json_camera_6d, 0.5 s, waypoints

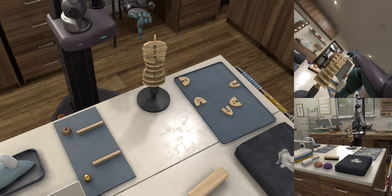R -10 -277 1336, 17 97 -18, 23 -21 -95, 96, tips 16 -36 106, 21 130 107, 4 130 108, -12 131 105, -31 125 83. Base. Camera 1950, 1 -66 -75
{"arm": {"position": [-0.010, -0.277, 1.336], "rotation": [0.958, -0.120, 0.261, 0.232, -0.214, -0.949], "gripper": 0.096, "thumb": [0.016, -0.036, 0.106], "index": [0.021, 0.130, 0.107], "middle": [0.004, 0.130, 0.108], "ring": [-0.012, 0.131, 0.105], "little": [-0.031, 0.125, 0.083]}, "base": [0.000, 0.000, 0.000]}

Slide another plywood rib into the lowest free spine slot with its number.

{"arm": {"position": [0.012, -0.213, 1.342], "rotation": [0.714, 0.158, 0.682, 0.700, -0.136, -0.701], "gripper": 0.096, "thumb": [0.016, -0.037, 0.106], "index": [0.021, 0.129, 0.107], "middle": [0.004, 0.130, 0.108], "ring": [-0.012, 0.131, 0.104], "little": [-0.031, 0.125, 0.083]}, "base": [0.000, 0.000, 0.000]}
